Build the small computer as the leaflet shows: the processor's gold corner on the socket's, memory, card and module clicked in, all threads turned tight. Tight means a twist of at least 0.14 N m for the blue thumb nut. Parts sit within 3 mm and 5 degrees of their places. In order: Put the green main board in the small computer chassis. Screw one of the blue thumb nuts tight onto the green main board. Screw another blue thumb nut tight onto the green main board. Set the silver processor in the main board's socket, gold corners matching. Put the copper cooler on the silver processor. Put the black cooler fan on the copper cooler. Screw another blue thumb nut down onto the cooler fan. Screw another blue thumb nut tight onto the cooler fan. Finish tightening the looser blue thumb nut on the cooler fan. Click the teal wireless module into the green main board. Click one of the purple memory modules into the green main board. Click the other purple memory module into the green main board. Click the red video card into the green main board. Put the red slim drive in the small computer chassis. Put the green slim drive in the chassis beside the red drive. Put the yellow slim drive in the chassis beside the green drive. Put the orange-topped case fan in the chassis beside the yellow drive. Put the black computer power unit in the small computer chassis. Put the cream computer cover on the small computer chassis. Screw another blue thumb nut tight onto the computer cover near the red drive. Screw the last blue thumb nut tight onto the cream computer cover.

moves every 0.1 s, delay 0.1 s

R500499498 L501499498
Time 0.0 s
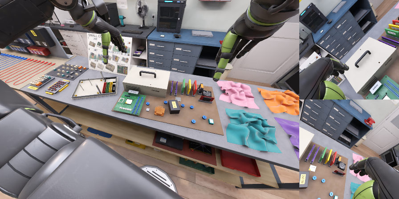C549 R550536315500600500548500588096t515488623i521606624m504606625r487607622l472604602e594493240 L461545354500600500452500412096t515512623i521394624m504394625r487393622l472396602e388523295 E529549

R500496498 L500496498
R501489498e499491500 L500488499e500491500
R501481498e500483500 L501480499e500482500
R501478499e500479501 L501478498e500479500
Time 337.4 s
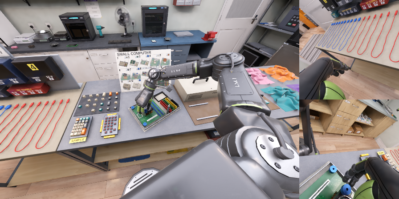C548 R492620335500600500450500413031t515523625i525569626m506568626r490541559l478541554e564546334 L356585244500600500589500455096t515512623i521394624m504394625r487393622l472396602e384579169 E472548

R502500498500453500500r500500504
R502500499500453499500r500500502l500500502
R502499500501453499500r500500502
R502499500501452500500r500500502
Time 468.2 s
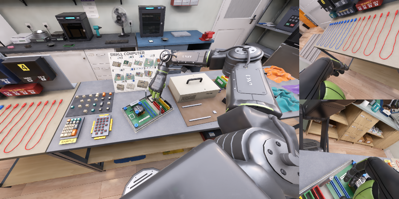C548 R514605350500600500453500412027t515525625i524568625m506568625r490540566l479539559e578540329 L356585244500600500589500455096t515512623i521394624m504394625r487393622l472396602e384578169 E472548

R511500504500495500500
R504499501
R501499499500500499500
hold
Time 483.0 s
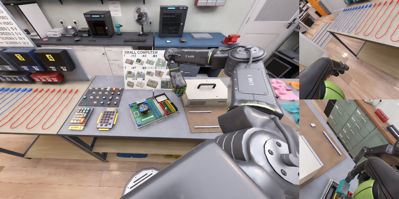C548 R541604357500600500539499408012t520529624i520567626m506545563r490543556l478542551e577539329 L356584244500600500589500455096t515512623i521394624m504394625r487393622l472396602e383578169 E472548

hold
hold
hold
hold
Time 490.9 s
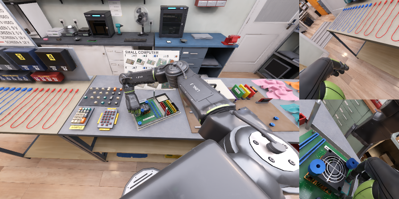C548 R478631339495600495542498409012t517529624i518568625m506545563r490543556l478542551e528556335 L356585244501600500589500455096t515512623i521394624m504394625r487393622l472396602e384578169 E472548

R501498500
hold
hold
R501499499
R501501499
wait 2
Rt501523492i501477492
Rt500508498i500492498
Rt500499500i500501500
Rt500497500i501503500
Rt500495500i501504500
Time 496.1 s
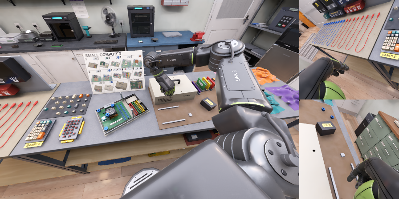C548 R526605359501600508583504444024t516519624i515574626m506544574r490540566l479539560e566536334 L356585244501600500589499455096t515512623i521394624m504394625r487393622l472396602e385578169 E472548

hold
hold
hold
hold
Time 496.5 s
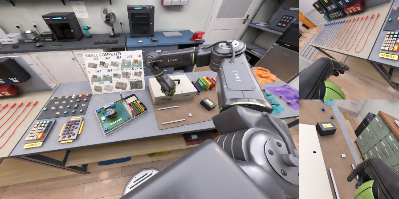C548 R525605358501600508583504444024t516519624i515574626m506544574r490540566l479539560e564536333 L356584244500600500589500455096t515512623i521394624m504394625r487393622l472396602e384578169 E472548

Ri500501500 L500499499
Rt499494501i501508501m499501506
Rt499483501i502516501m498509530
Rt500477500i505526499m498536547
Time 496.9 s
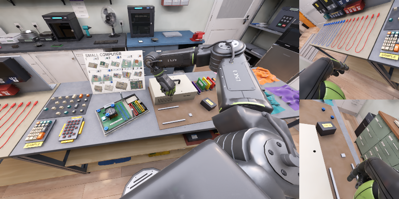C548 R526605358501600508583504444030t515516625i516579626m506544578r490540566l479539560e565536333 L356584244500600500589500455096t515512623i521394624m504394625r487393622l472396602e384578169 E472548

Rt500476498i506523498m500558541
Rt500484498i506515498m502551520
Rm502527502
Rt500497499m501510499
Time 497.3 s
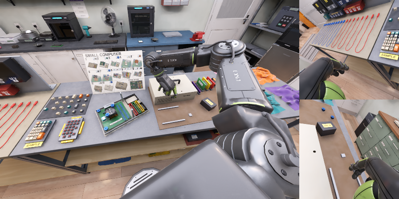C548 R526605358501600508583504444096t515490624i523605624m506600626r490540566l479539560e564536333 L356584244500600500589500455096t515512623i521394624m504394625r487393622l472396602e384578169 E472548

hold
hold
Rm500501500
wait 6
R507487501500498500500t500506502i500497501m500496500e502487497
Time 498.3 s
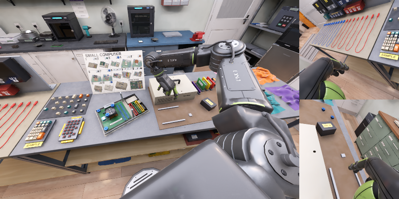C548 R526605358501600508583504444096t515488623i523604625m506606625r490540566l479539560e564536333 L356584244500600500589500455096t515512623i521394624m504394625r487393622l472396602e384578169 E472548

R514476505501496499500t500517502i500488501m500488500e508481494
R528481510502492498500m500488500e518488492
R543494515503487497500i500491499m500488500e527497490
R549500518503485496500t500507499i501492499m500488500
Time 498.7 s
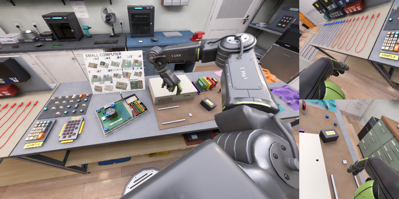C548 R535599362502599510588503452075t515503625i523592626m506594625r490540566l479539560e573531330 L356585244501600500589500455096t515512623i521394624m504394625r487393622l472396602e384578169 E472548

R549499519503485496500t500509499i500490499m500488500
R548499519504485496500t500511500i500488500m500488500
R547499518504485495500t500511500i500488500m500488500
R548499518503485495500t500510500i500488500m500488500
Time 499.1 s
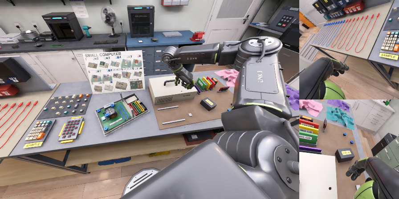C548 R556599371504599516597500474050t515514625i523580625m506579625r490540566l479539560e586533323 L356584244500600500589500455096t515512623i521394624m504394625r487393622l472396602e384578169 E472548

R548499518503485495500t500509500i500488500m500488500
R549500519504485495500t500509500i500488500m500489500
R548500519504485495500t500510500i500495500m500495500e528520479
R547500518503485494500t500504500i500496500m500496500e527521477
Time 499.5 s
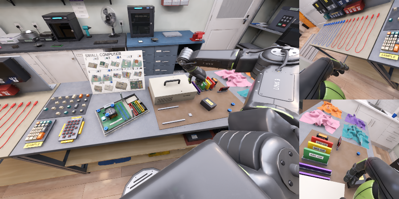C548 R577599379507598521600494497024t515525625i524565625m506565625r490540566l479539560e599539314 L356584244500600500589500455096t515512623i521394624m504394625r487393622l472396602e384578169 E472548

R546503517503486494500t500504500e523521479
R539515515503488495500t500503499i500497499m500497499l500500499e517516482
R530530511503491496500t500501500i500499500m500499500l500501500e510512490
R516541507502495498500t500501500l500501500
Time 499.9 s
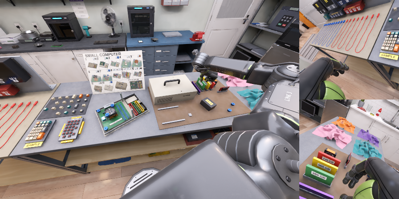C548 R595604387509596525598486516015t515531624i524562625m506562625r490540566l479539559e606547307 L356584244500600500589500455096t515512623i521394624m504394625r487393622l472396602e383578169 E472548

R505545503m500501500l500500501
R499537504
R498525505
R498512504
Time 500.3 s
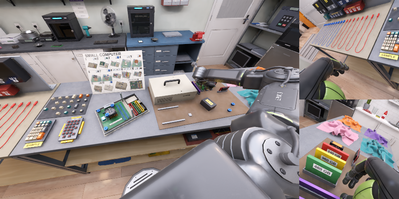C548 R598622389510596527597485519016t515531624i524562625m506562625r490540566l479539560e602548312 L356584244500600500589500455096t515512623i521394624m504394625r487393622l472396602e384578169 E472548

hold
hold
hold
hold
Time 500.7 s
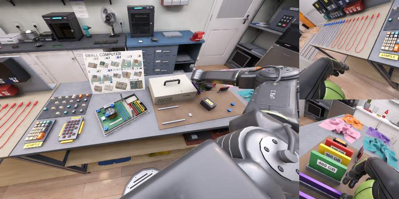C548 R597624390510596527597485519016t515531624i524562625m506562625r490540566l479539560e602548312 L356584244500600500589500455096t515512623i521394624m504394625r487393622l472396602e384578169 E472548

hold
R499499499
hold
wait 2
R497505508501499500500
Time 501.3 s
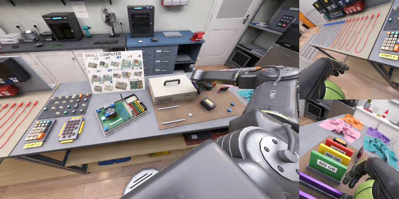C548 R597624390510596527597485519016t515531624i524562625m506562625r490540566l479539560e602548312 L356584244500600500589500455096t515512623i521394624m504394625r487393622l472396602e384578169 E472548

R494512516
R496514512
R499512504
R500506500
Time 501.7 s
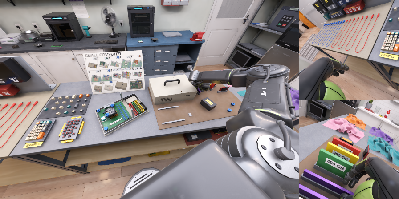C548 R595629394509596527597485519016t515531624i524562625m506562625r490540566l479539560e596550317 L356584244500600500589500455096t515512623i521394624m504394625r487393622l472396602e384578169 E472548

hold
hold
hold
R500499499
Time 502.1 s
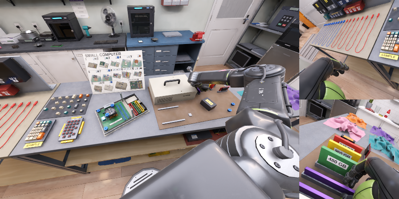C548 R595630395509596528597485519016t515531624i524562625m506562625r490540566l479539560e596550318 L356584244500600500589500455096t515512623i521394624m504394625r487393622l472396602e384578169 E472548

hold
Rt500505500i500495500m500496500
hold
Rt500505500i500494500m500496500
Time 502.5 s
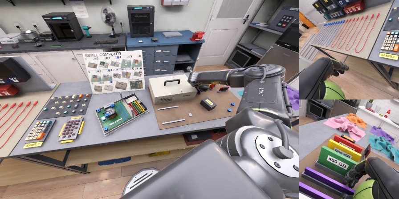C548 R595630395509596528597485519011t515533625i524560626m506560625r490540566l479539560e596550318 L356584244500600500589500455096t515512623i521394624m504394625r487393622l472396602e384578169 E472548

Rt500505500i500494500m500496500
Rt500505500i500494500m500496500
Rt500500499i500499499m500495500
Rt500502499i499498499m501500500
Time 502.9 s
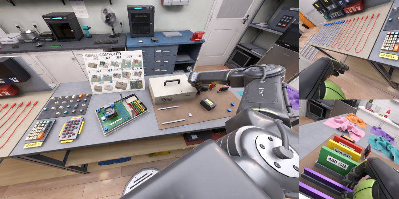C548 R596630395509596528597485519004t515537625i525556627m506556625r490540566l479539560e596550318 L356584244500600500589500455096t515512623i521394624m504394625r487393622l472396602e384578169 E472548

Rt500508498i499494498m500499499l500500499
Rt501514496i498492498m500497498r500500497l500500497
Rt502516495i498491497m499494497l501500497
Rr500500497
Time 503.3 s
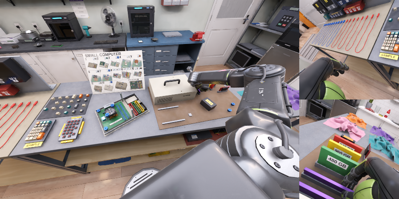C548 R595630395509596528597485519003t515537625i524555626m506556625r490540564l479539558e596550318 L356584244500600500589500455096t515512623i521394624m504394625r487393622l472396602e384578169 E472548

Ri498491497r500500497l501501497
hold
Rr500500497l500500498
Rr500500497l500500498
R501498499
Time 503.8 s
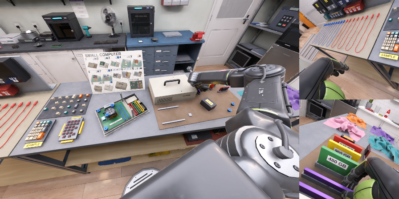C548 R595630395509596528597485519002t515538625i524555626m506555625r491540559l479540554e596550318 L356584244500600500589500455096t515512623i521394624m504394625r487393622l472396602e384578169 E472548

R500494499t501515495r499501498l500501498
R500489499
R501484499
R501477499m500495498r500501499l500501498
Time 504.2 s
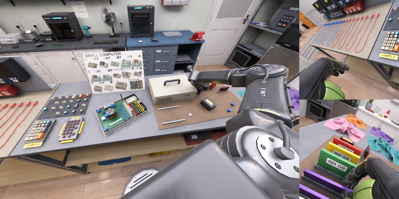C548 R596626395509596528597485519002t515538625i524554626m506555625r490541558l478541552e598549316 L356584244500600500589500455096t515512623i521394624m504394625r487393622l472396602e384578169 E472548

R500464499
R499454499
R498450498t502515495r500501499
R492451495500499500500
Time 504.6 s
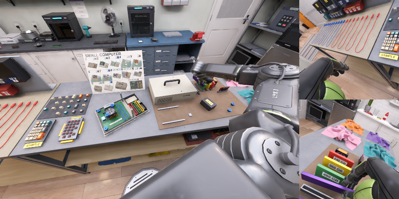C548 R595608395509596528597485519002t514538625i524554626m506556625r490542556l478542551e602546312 L356584244500600500589500455096t515512623i521394624m504394625r487393622l472396602e384578169 E472548

R480458490500498500500
R468468485500497500500
R459482482500497500500
R453492480499496501500
